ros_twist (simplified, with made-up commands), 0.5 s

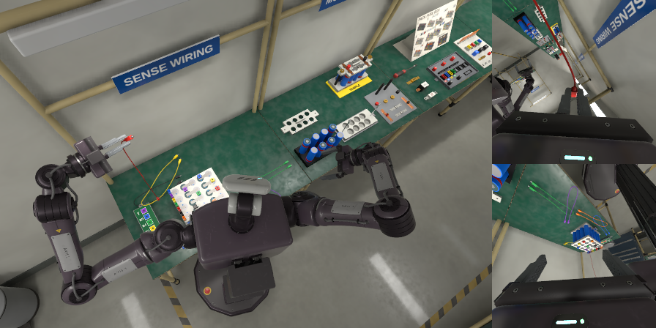R 267 -419 448, 23 63 -74, -94 34 0, 110. L 333 304 770, 49 -86 -15, 73 32 60, 11. Base. Camera -156 91 1560, 40 -15 -91, -21 -97 7

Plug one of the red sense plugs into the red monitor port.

right_twist: {linear: {x: 0.000, y: 0.000, z: 0.000}, angular: {x: 0.00, y: 0.00, z: 0.00}}
right_gripper: {position: 0.110}
left_twist: {linear: {x: 0.000, y: 0.000, z: 0.000}, angular: {x: 0.00, y: 0.00, z: 0.00}}
left_gripper: {position: 0.000}
cmd_vel: {linear: {x: 0.000, y: 0.000}, angular: {z: 0.000}}
